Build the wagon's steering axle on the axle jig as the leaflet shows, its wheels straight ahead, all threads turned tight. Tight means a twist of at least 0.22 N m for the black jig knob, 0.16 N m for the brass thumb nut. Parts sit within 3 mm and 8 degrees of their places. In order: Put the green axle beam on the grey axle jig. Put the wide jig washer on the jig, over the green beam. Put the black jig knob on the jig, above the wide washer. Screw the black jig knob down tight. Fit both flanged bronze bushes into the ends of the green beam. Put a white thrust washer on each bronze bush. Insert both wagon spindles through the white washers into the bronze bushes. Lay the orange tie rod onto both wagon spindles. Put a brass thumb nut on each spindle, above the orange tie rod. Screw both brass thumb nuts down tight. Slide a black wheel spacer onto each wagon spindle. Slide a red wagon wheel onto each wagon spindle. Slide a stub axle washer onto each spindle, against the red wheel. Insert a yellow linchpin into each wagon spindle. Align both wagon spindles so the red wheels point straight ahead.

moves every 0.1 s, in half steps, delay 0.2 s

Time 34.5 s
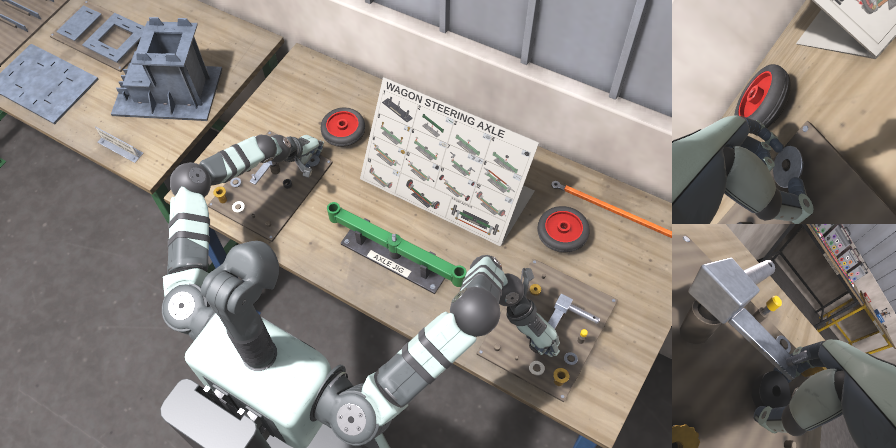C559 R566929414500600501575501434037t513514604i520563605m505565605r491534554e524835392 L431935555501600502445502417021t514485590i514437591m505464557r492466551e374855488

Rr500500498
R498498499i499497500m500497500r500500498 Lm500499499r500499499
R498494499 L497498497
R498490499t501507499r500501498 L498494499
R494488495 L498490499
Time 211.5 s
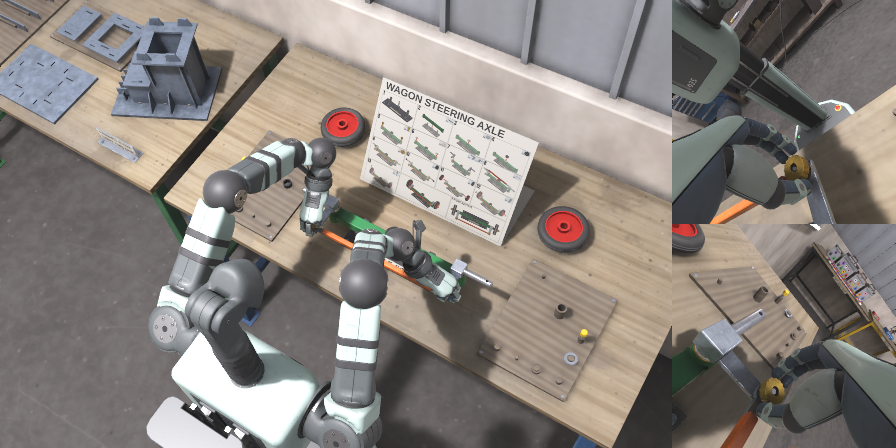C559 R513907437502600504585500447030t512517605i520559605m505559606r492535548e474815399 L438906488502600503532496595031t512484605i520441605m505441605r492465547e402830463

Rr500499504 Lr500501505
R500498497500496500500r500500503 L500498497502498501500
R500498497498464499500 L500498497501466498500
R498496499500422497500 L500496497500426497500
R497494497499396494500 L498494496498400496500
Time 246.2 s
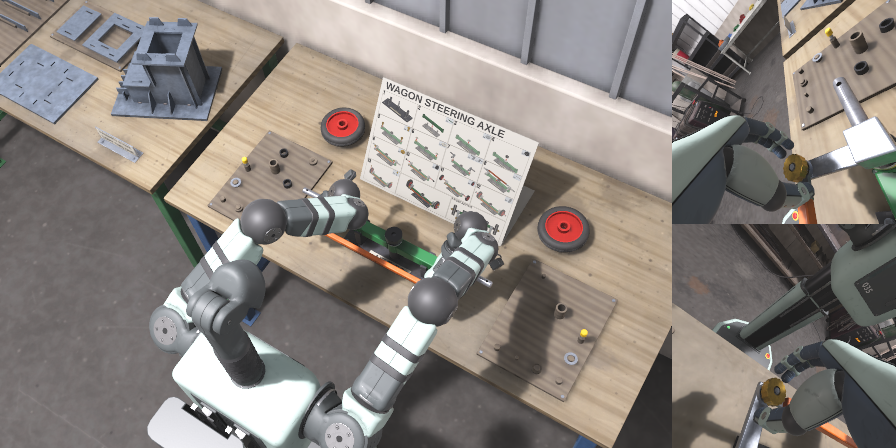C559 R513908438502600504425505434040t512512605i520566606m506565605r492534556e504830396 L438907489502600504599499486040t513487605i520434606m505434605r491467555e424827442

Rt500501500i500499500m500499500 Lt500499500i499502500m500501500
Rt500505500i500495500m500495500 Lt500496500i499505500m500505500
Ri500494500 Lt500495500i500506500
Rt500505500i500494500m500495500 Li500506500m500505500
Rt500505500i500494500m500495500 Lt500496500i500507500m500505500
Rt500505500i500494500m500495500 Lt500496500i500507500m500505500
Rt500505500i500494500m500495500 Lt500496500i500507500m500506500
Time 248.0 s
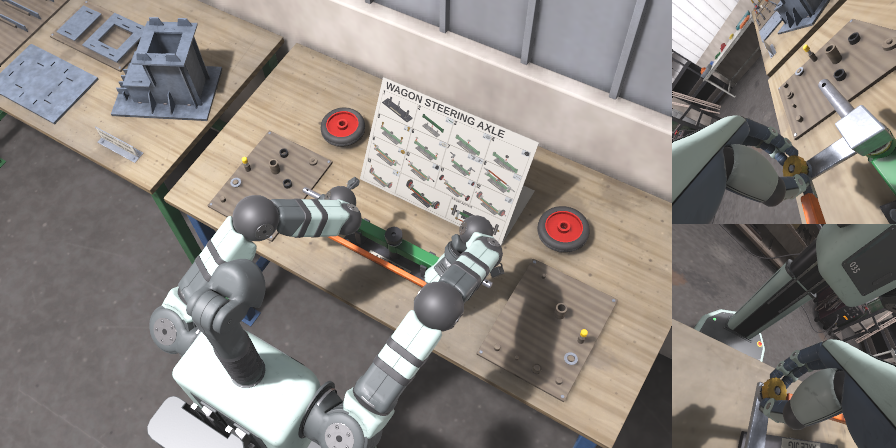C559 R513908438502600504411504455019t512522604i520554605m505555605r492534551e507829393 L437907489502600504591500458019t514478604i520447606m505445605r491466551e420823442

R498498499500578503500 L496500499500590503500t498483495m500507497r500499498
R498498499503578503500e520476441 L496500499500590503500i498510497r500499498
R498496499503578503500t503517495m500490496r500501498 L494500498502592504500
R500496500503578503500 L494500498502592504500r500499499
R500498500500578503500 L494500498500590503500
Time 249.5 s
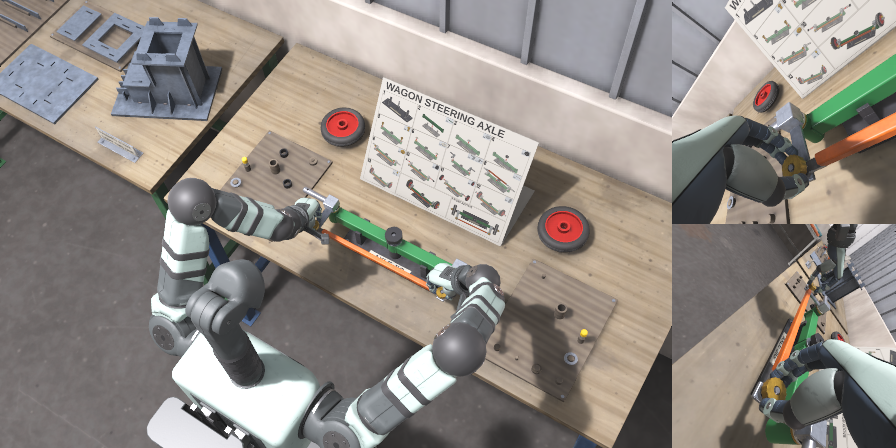C559 R512908438502600503425499566019t512523604i520554606m506555605r492536547e514818368 L438907489503600504476505403019t513477604i520446606m505444605r491464547e393806443

R498496499502556501500 L492498501502556501500t499482494i499511496
R498496499500522500500m499489496
Rt504520494 Li498512496
R504498495
R503498497501502498500t505523492i498487496m500487495 L497498497499504502500t498479493i497513496m500511496
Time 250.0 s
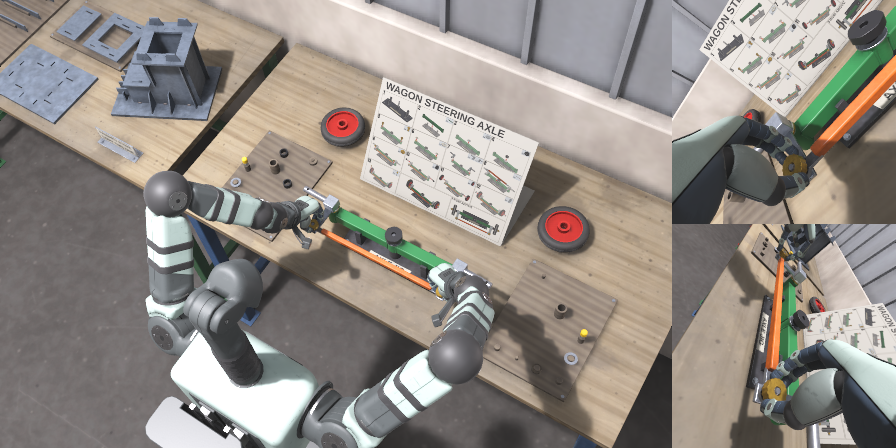C559 R512908438502600504452498587019t511523604i520554605m505555605r492536547e513815363 L438907489503600504445505417018t514477604i521447605m505445605r491464547e381807449

R503498497500518500500t505526490i498485495m499485494 L497500497499520502500t499476491i497515495m500513495
R503498497500534500500m499485493 L497500497500534503500t499475490
R503498497500528500500t505526489i497484494m499484493 L497498497502528501500t498475490i498516494
R503498497
hold
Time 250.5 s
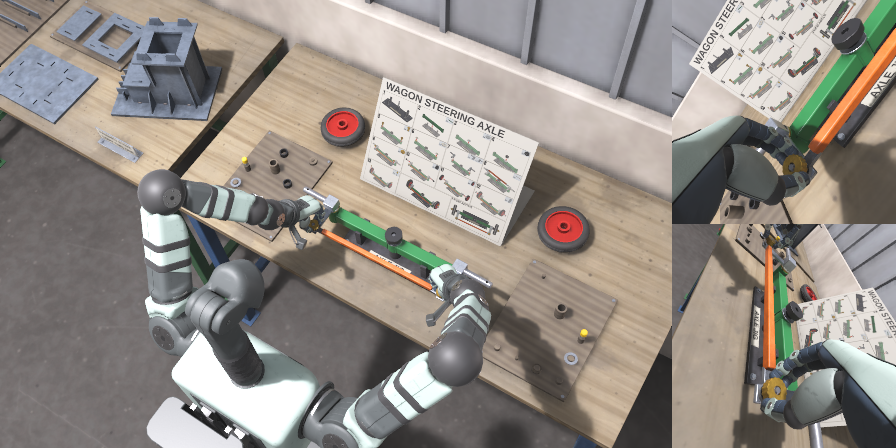C559 R512908438502600504465497594018t511524604i521553605m505556606r492536547e512814362 L438907489502600504433505426018t515476604i520447606m505445605r491464547e377808451

L500498497499502502500
hold
hold
Lt496481493i497511496m500509496
Lt498493498i499504499m500503499
Rt507526490 Lt500501500i500499500m500499500
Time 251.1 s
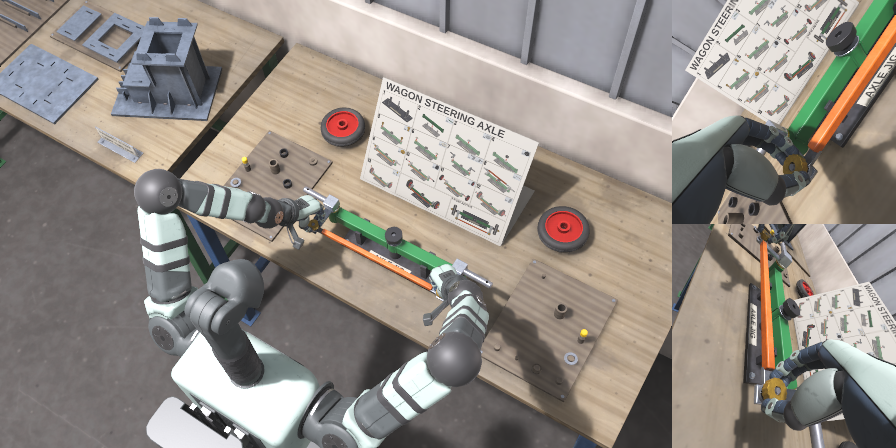C559 R512908438502600504467497594018t511524604i520553605m506556606r492536547e511814361 L438907489502600504431504427017t516477604i521447606m505445605r491464547e375809452

hold
Lt499501500m500499500
Rt508527489 Li500500499
Lt499503500i500498500m500497500
Lt498507500i500492499m500493500r500501502
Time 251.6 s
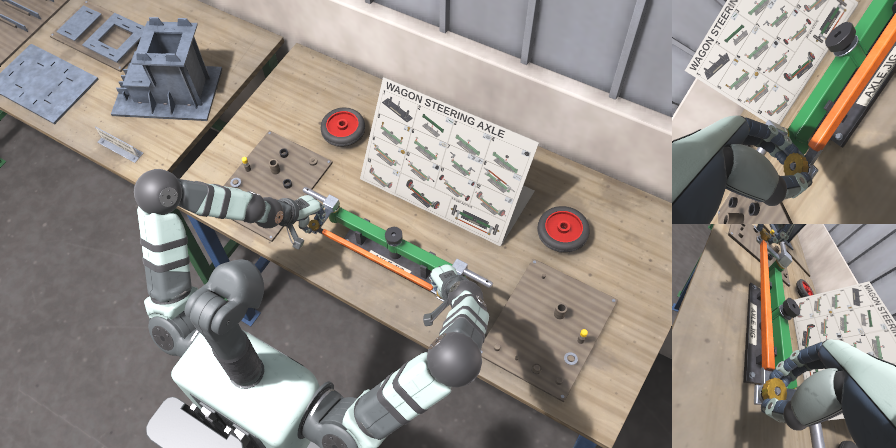C559 R512908438502600504467497594018t511523604i520553605m506556606r492536547e511814361 L438907489502600504431504428022t516479604i521444606m505443605r491464547e375809452

Lt497510500i500488499m500489500r500501504
Lt498507500i499491499m500493500r500501504
Lt498503500i499496500m500497500r500501505
Lr500501504
Rt509527489 L500500497500506500500r500501504
L500498497500532500500
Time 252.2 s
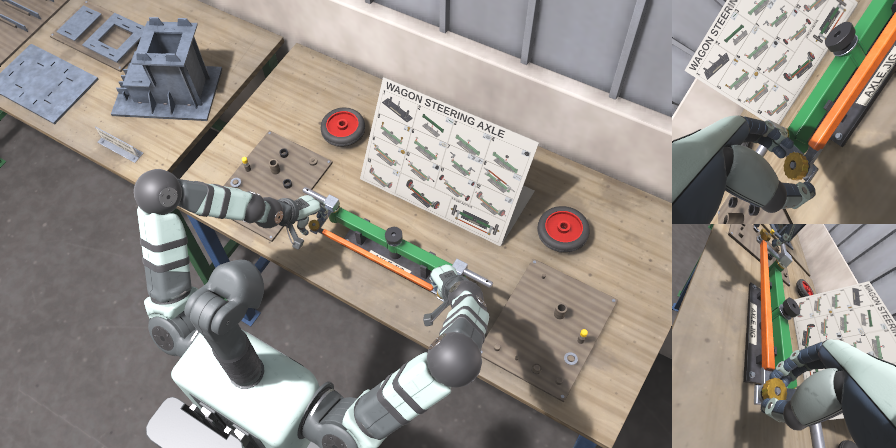C559 R512908438502600504467497594018t511523604i520553605m506556605r492536547e511814361 L438907489502600504431504428041t514487604i521433605m505434605r491465551e375809452

L498496499500562503500r500500502
L497496500500578503500
L498498499502582501500
L500500497502580501500
L500500497502576501500
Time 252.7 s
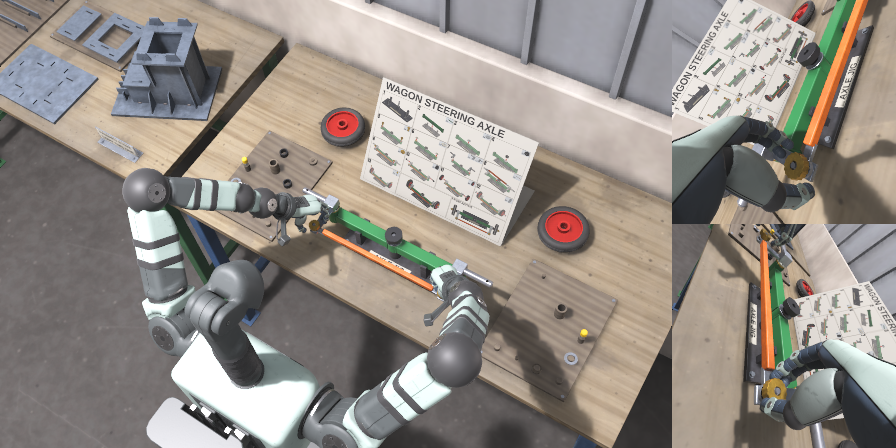C559 R513908438502600504467497594018t512523604i520553605m506555605r492536547e511814361 L438907489502600503410503457040t513487604i520434605m505434605r491466555e366813456

L500500497502550501500
hold
Li500501500
hold
hold
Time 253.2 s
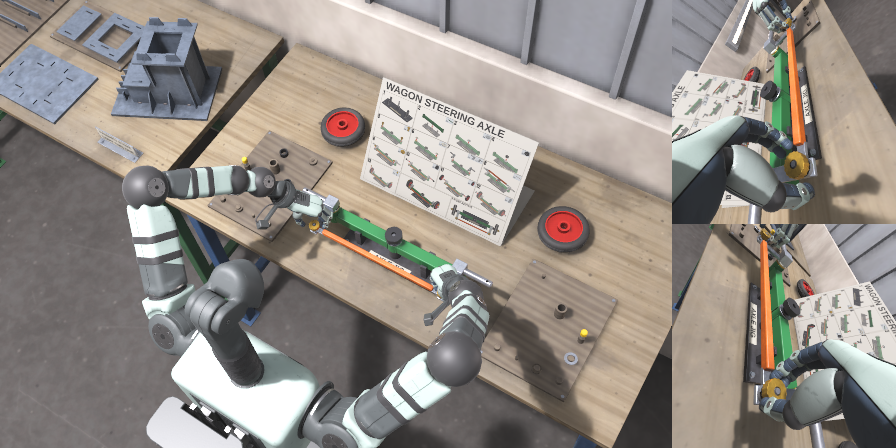C559 R513908438502600504467497594018t513523604i520553605m506555605r492536547e511814361 L438907489503600504400502507041t513487604i520433605m505434605r491466556e364817460

Li501502500
hold
hold
L501500493499500502500i501503500
L502502491
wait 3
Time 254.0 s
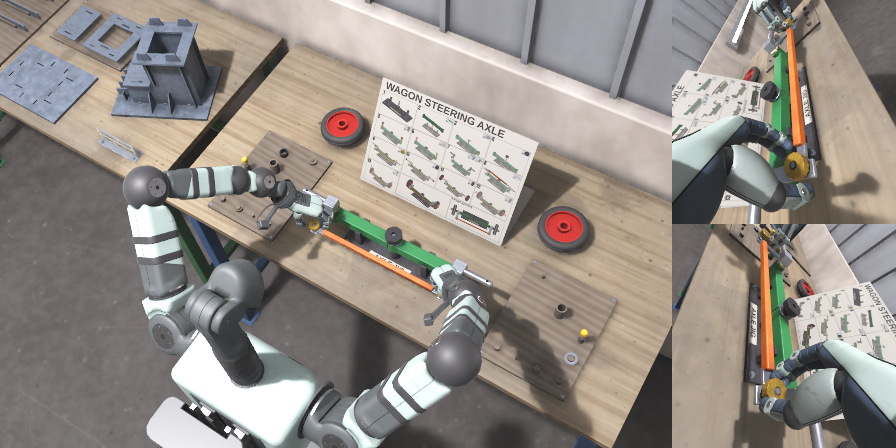C559 R513908438502600504467497594018t513523604i520553605m506555605r492536547e511814361 L438907489503600503400502506040t513487604i519434605m505434605r491466556e365817460

Lt500498500i501503500m500502500
Lt500495500i501505500m500505500
hold
Lt500495500m500505500
Lt500496500i501505500m500505500
Lt500496500m500505500
Lt500496500i501505500m500505500
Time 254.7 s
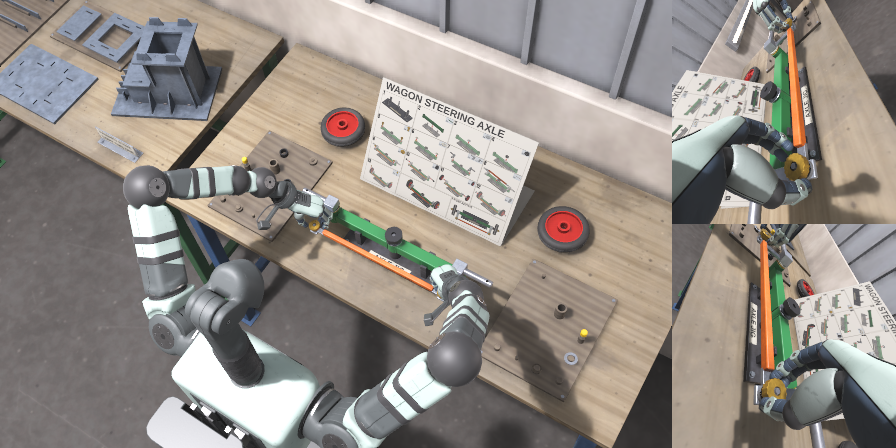C559 R513908438502600504467497594018t513523604i520553605m506555605r492536547e511814361 L438907489503600504400502506032t513482604i519435605m505440605r491466556e365817460

Lt500501500i501506500m500505500
Lm500505500
Lm500501500
Li501508499m500499500
hold
Li501508499
hold
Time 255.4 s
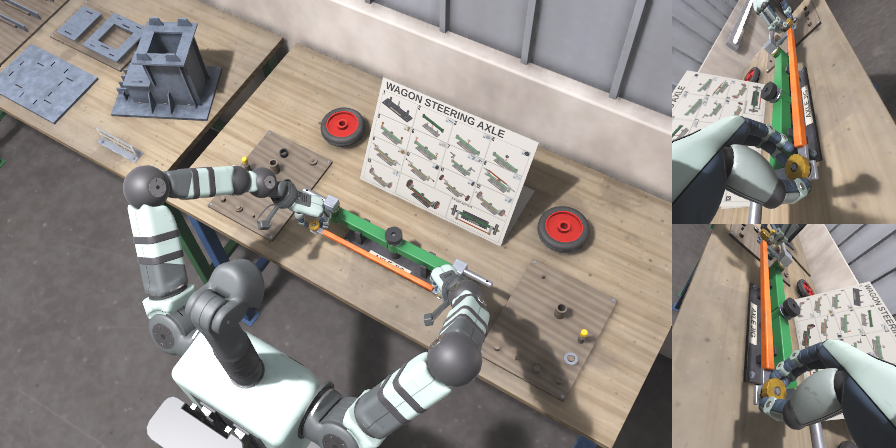C559 R513908438502600504467497594018t513523604i520553605m506555605r492536547e511814361 L438907489503600504400503506029t513482605i519437606m505445606r491466556e365817460

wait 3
Lt500492498i500507498m500504498
Rt506527489i498486495m498484492 Lt501481495i500512497m499509496r500500498
Lt502472490i499517495m499513494
Lt503473491i499518496m499512495r500500497
Lt503476491m500513494
R500498497500506500500 L498500493500512503500i499510498m500515494r500500498
R500498497502524501500 L498500493500546503500t504477491i499510497r500500498
R500496497502536501500 L498500493500568503500r500500498
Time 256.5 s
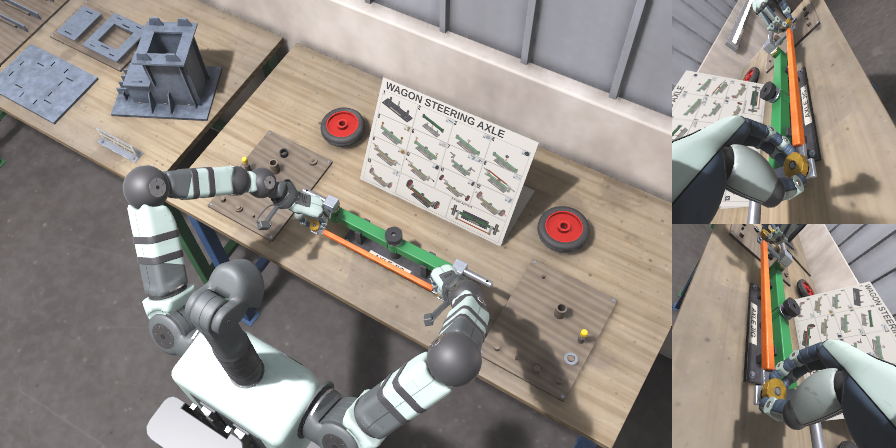C559 R513908438502600504467497594018t513523604i521552605m505555605r492536547e511814361 L438907489503600503400502507019t512477604i519444605m504446605r491466553e365817460

R500496497502526501500 L496500492500548503500
L496500489499520502500t499477492r500500498
Lt497477491i500511496r500499498
hold
L497500487497506503500t496477491r500499498
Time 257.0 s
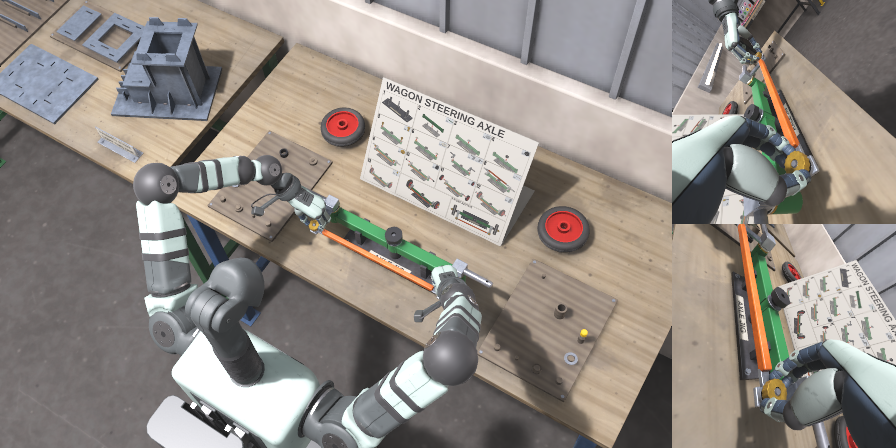C559 R512908438502600504484497599018t512523604i521552605m505555605r492536547e510812361 L438907489503600504408501540018t517476604i518443605m504448605r491466550e369819463

L499500486499524504500
R504498495 L500500487500536503500t495477491r500499498
Re507506501 L499500486499526502500
hold
Lt494477491
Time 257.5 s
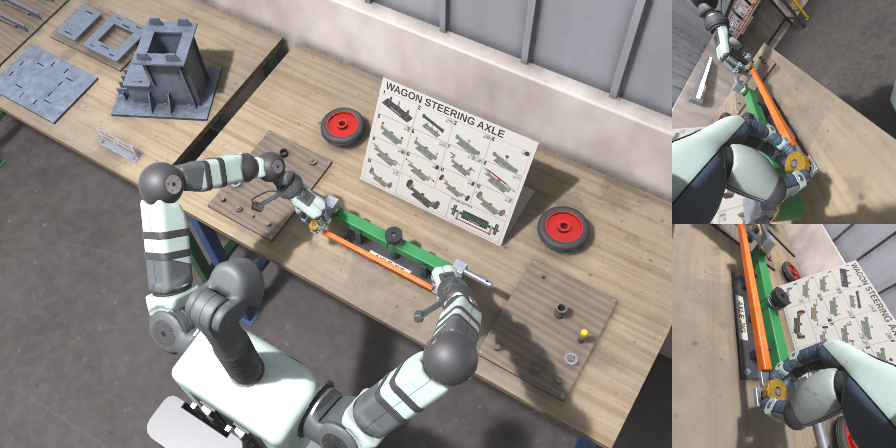C559 R512908438502600504484497599018t512523604i521552605m505555605r492536547e510812361 L438907489502600504414500552017t517476604i519443604m503448605r491465547e372820464

hold
Rt505519494i498491497m500490496 Lt495485495i500507498m501508496
Rt501504499i499498499m500497499 Lt499496499i500502500m500502499
Rt500499500i500501500m500501500 Lt501500500i500499500m500499500
Lt501500500
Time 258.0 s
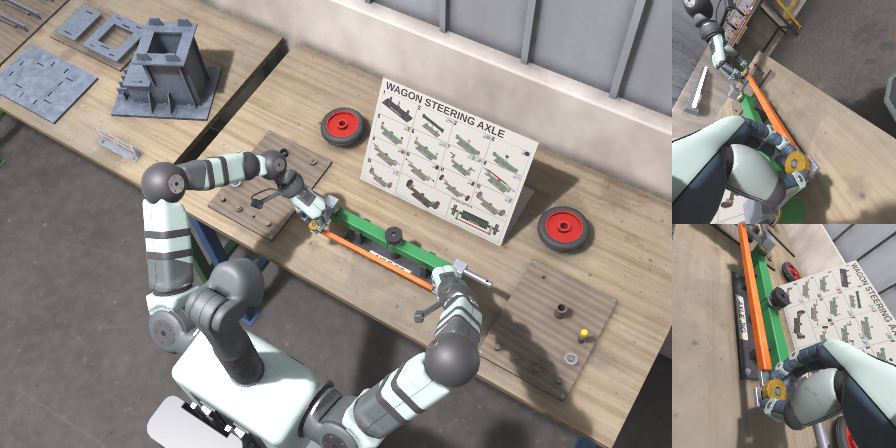C559 R512908438502600504484497599018t512523604i521552605m505555605r492536547e510813360 L438907489503600504416500555018t516476604i519444604m503449604r491464547e372821464

Rt501500500i500501500 Lt501500500i500499500m500499500
Rt501500500m500501500 Lt501500500i500499500
Rt501497500i500503500m500503500 Lt501502499i500496500m500497499
Rt501494500i500509500m500508500r500499503 Lt500507500i500491501m501489500r500501503
Rt501491500i500514500m500509500r500498505 Lt498509500m501486500r500501504
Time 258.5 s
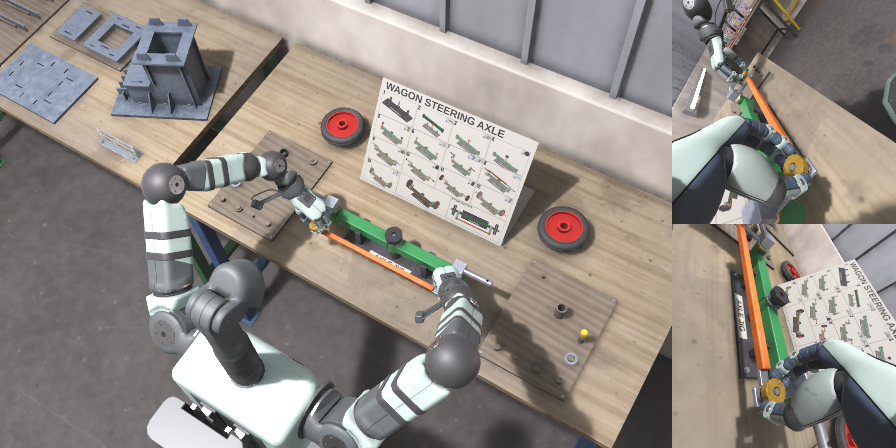C559 R513908438502600504484496599023t511520605i521554605m505557605r492536547e510813360 L438907488502600503417500556022t516479604i519442605m503446605r491464547e372821464

Rt501494500i499510500m500506500r500498506 Lt497507500m503489500r500500505
Ri499504500r500499505 Lt497503500i501497500m502493500r500501505
Rr500500504 Li501499500m502495501r500501504
Li501500500r500501503
Rt500501500 Lm501496502r500501502
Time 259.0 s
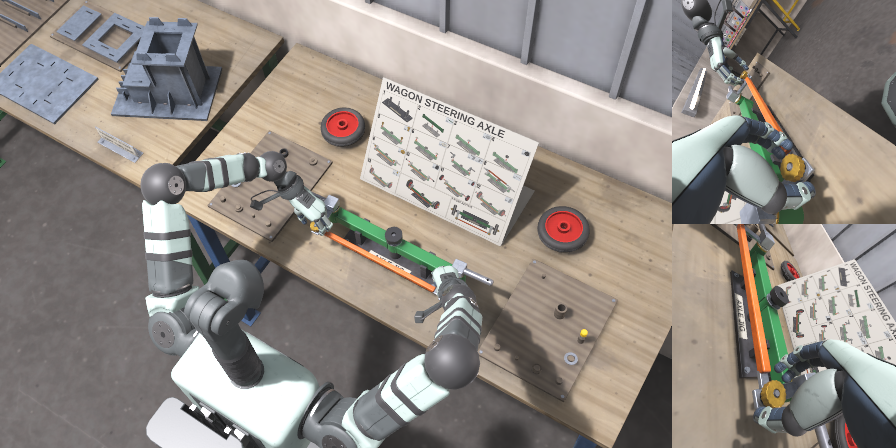C559 R513908437502600504484496599041t513513605i521567606m505566606r492534553e510813360 L438907488502600503417500556041t514488604i519433605m505435604r491465552e372821464

Rt500501500 Li500501500
Li500501500
Lm501497501
hold
L500502497
R500498497
R501498496
hold
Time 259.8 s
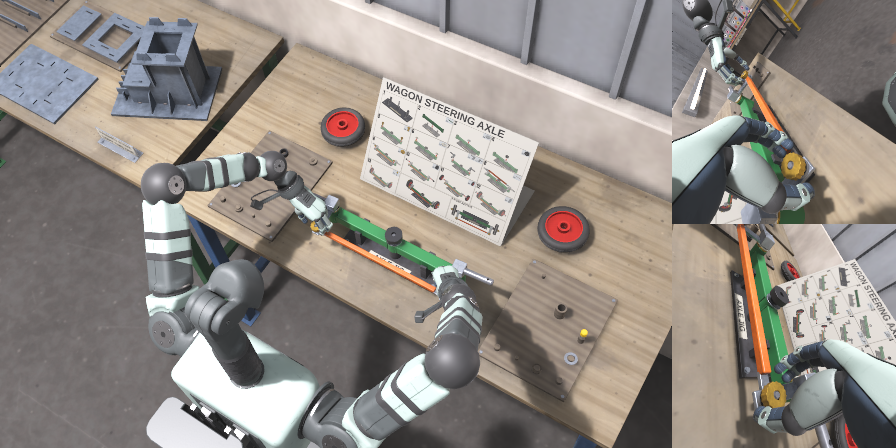C559 R513908437502600504484496599040t513513605i520566606m505566606r492534555e510813360 L438907488502600503417500555040t513488604i520434605m506434605r491467555e372821464

Lm500497502
hold
Rt500501500i500499500m500499500 Li500501500m499498501
Rt500504499i499497499m500498499 L494486501497494500500t500498500m499501500
Rt500501500i500499500m500499500 L487464503493484499500t500489499i499506499m499505498r500500499
Rt500505500i500497500m500497500 L479458506488474498500t501478496i499511498m500512497r500500498
Rt501513498i500493499m500493498r500500498 L474472507484468497500t502472492i499514497m500514495r500500497
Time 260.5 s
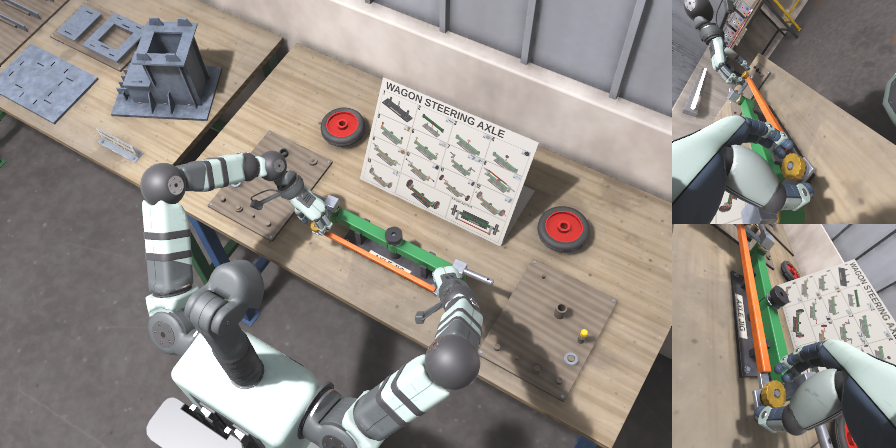C559 R513908437502600504484496599038t513514604i520565605m505565605r492534555e510813360 L438906488502600502416501554040t513487604i520434605m505434606r491467555e372821464

Rt500499500i500499500m500499500r500500501 L471486510481466498500t500506501i500497501m500497501r500500501
Rt499497500r500500501 L470496512481464498500
Rt499493501 L470500512483464496500i501491502
Rt500497500i500502500 L471500510483464496500
Rt500499500 L471500507483464496500
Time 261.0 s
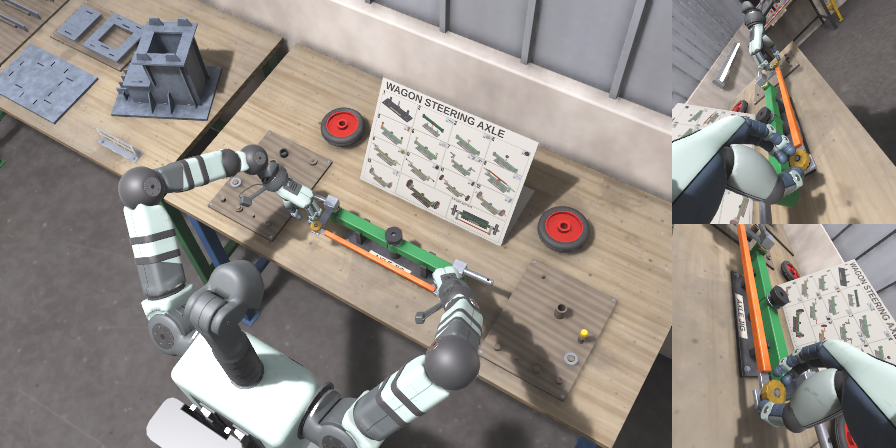C559 R513908437502600504484496599031t513518604i520562605m505562605r492534555e510813360 L432900490506599489405509529023t513476603i519440605m505440604r491467554e360821463

R498498499 L471502507483466496500e452524499
R486478504500498500500 L471502510483466496500
R470452512498496499500 L471502510481464498500
R441448525498492499500 L470502509481464498500
R413466535499488502500 L470502509483464496500
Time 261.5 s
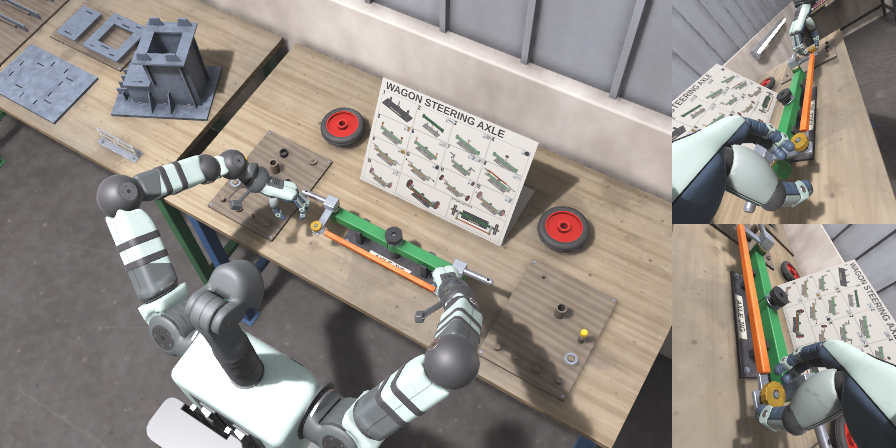C559 R512907438502600504484496599036t513515604i520564605m505563605r492534556e510812360 L425901492515596476401515495035t513485604i520437606m505436605r491467555e346826462

R396486542499486502500 L470502509483464496500
R392494544499484502500 L471504510483464496500
R393496542499484502500 L472504509483464496500
R395496544499486502500 L471502507483464496500
R393496542499486502500 L469500506483466496500
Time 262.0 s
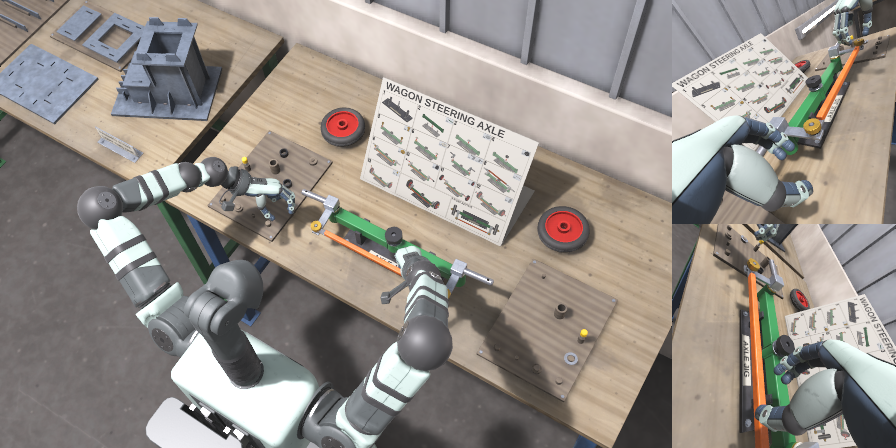C559 R490899447502600502474498596036t513515604i520564605m505563605r492534556e499806368 L418902495528590467409514461035t513485604i520437606m505436605r491467555e335831458

R395496541499486502500 L469502506481466498500
R399494539499486502500 L472504506481464498500e493486484
R404496538499486502500 L472502506483464496500e518454484
R419496532500488500500 L472500506484464497500e533444485
R437498524500492500500 L472500506483466496500e530456488
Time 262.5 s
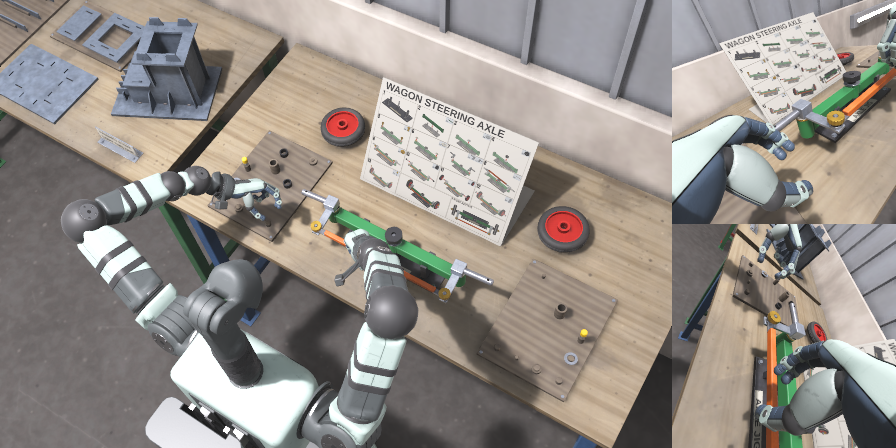C559 R463899458501600500462500592036t513515604i520564605m505563605r492534556e485806382 L410903497542583463426507433035t513485604i520437606m505436605r491467555e327833453

R461498513 L480500502487476497500e519476495
R483498505502498501500
hold
R503498497 L503498497500500500500
hold
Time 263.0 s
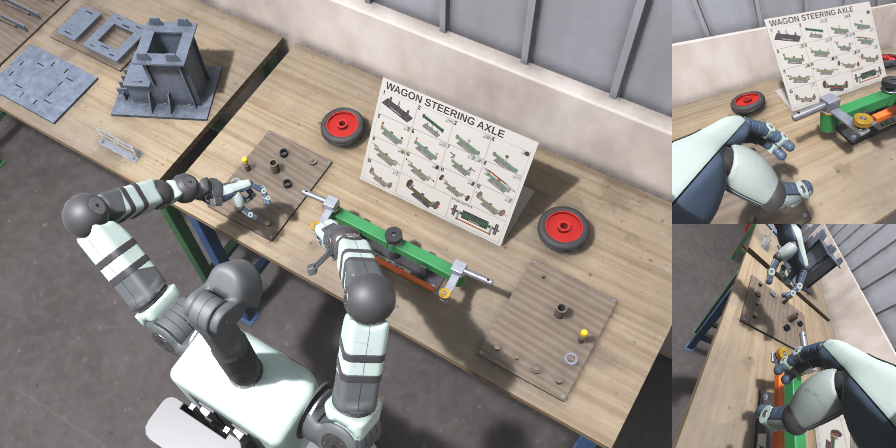C559 R448898464501600500456501590036t513515604i520564605m505563605r492534556e478807388 L405903499553577464444500417035t513485604i520437606m505436605r491467555e333824450

hold
hold
hold
L504498495
L505498494
hold
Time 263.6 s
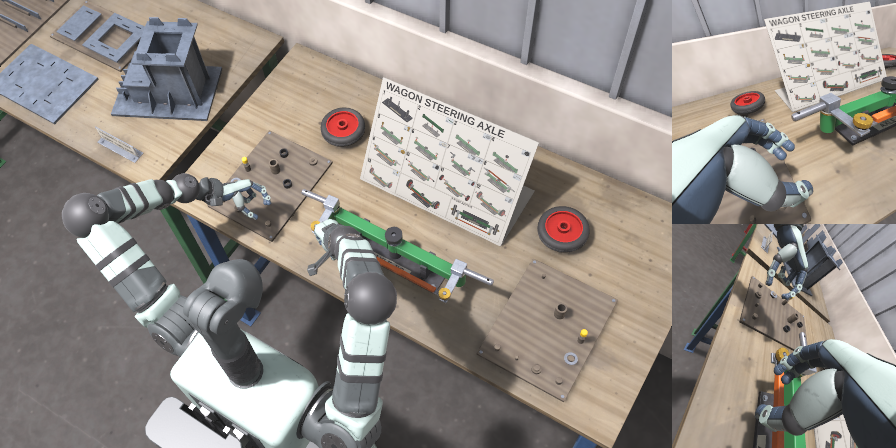C559 R448898464501600500455500590036t513515604i520564605m505563605r492534556e478807388 L405903499553577464445500417035t513485604i520437606m505436605r491467555e332824451

hold
hold
B502502500
B507509500
B514519500
B522530500
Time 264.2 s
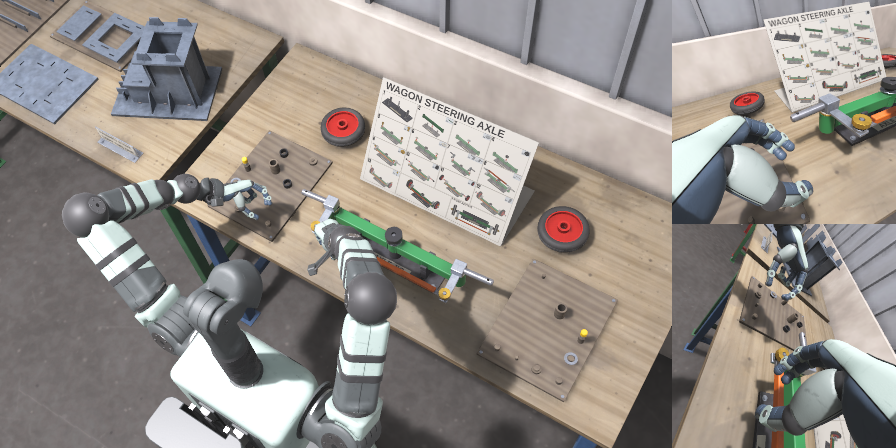C559 R448898465500600500455500590036t513515604i520564605m505563605r492534556e478807388 L406903499553577464444500417035t513485604i520437606m505436605r491467555e333823451

B529540501
B534547501
B537551500
B538552500
B538552500
